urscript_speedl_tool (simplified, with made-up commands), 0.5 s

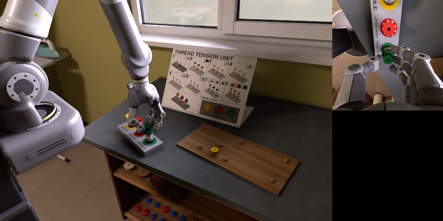R -123 540 803, 0 100 0, 83 0 55, 23, tips 0 -23 175, 30 15 177, 0 24 179, -30 17 177. Camera 1406, -5 51 86, 100 9 0

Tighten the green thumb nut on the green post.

speedl(in_tool([0.002, 0.001, 0.000, 0.00, 0.00, 2.25]), a=5)
rq_move(241)
set_thumb([0.000, 0.000, 0.000])
set_index([0.000, 0.000, 0.000])
set_middle([0.000, 0.000, 0.000])
set_ring([0.000, 0.000, 0.000])
